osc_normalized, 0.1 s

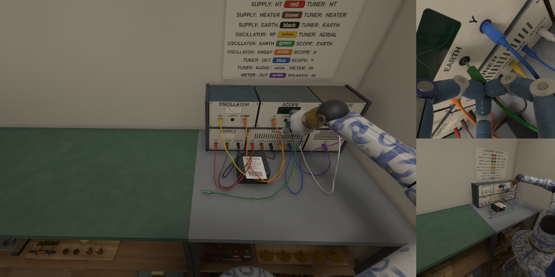R 648 -161 183, 72 5 -70, -70 -5 -72, 1, tips 0 -9 131, 9 3 133, -7 1 134. Base. Head 1 39. Camera 26 153 623, 78 2 -63, 2 -100 0

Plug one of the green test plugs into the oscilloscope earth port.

[0.018, -0.001, 0.006, 0.000, 0.000, 0.000, 0.86, 0.000, 0.000, 0.000, 0.000, 0.000, 0.000, 0.000, 0.000, 0.000, 0.000, 0.000, 0.000, 0.000, 0.000]
